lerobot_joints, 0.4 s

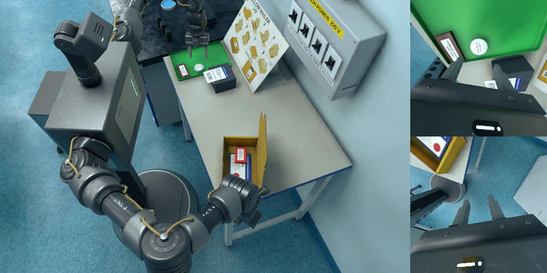R joints 113 40 -121 104 -63 17 -83, 526 -283 1092, 1 13 -99, 83 -55 -7, 40. L joints 107 96 -121 110 -75 5 10, 287 557 982, 0 -21 -98, 100 -7 1, 69. Torso joints 849. Base. Camera 484 -594 2121, -9 51 -86, 99 9 -5
{"right_j1.pos": 113.3, "right_j2.pos": 39.6, "right_j3.pos": -121.3, "right_j4.pos": 104.0, "right_j5.pos": -63.2, "right_j6.pos": 16.5, "right_j7.pos": -82.6, "right_grip.pos": 37, "left_j1.pos": 107.1, "left_j2.pos": 96.1, "left_j3.pos": -120.7, "left_j4.pos": 110.2, "left_j5.pos": -75.2, "left_j6.pos": 5.4, "left_j7.pos": 9.8, "left_grip.pos": 63, "t1.pos": 848.7, "forward.pos": 0.0, "left.pos": 0.0, "turn_left.pos": 0.0}

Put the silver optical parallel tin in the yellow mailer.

{"right_j1.pos": 113.3, "right_j2.pos": 39.7, "right_j3.pos": -121.1, "right_j4.pos": 104.3, "right_j5.pos": -63.4, "right_j6.pos": 16.4, "right_j7.pos": -82.5, "right_grip.pos": 37, "left_j1.pos": 99.4, "left_j2.pos": 95.0, "left_j3.pos": -121.4, "left_j4.pos": 107.9, "left_j5.pos": -67.1, "left_j6.pos": 4.4, "left_j7.pos": 7.7, "left_grip.pos": 63, "t1.pos": 848.6, "forward.pos": 0.0, "left.pos": 0.0, "turn_left.pos": 0.0}
